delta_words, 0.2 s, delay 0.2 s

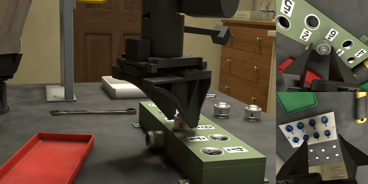R 144 89 231, -1 100 1, -21 -1 98, 75. L 68 148 549, 0 100 0, 57 1 -82, 45. Camera 206, 0 20 98, 100 -2 0

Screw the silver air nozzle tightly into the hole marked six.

R right 0 L right 1 up 5 near 4 tipnear 1 ccw 41 tipright 1 close 1
